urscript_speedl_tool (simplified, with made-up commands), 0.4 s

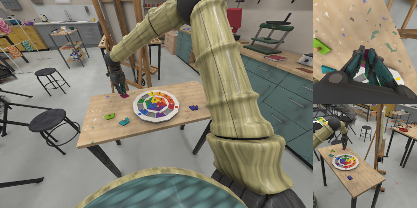R -251 453 619, 1 100 2, 61 -2 79, 13. Base. Head -21 43. Camera 1349, 0 68 73, 100 0 0

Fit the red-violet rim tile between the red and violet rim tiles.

speedl(in_tool([-0.243, 0.094, 0.003, -0.10, -0.05, 1.22]), a=5)
rq_move(255)
set_base([0.000, 0.000, 0.000])
set_head([0.00, 0.00])
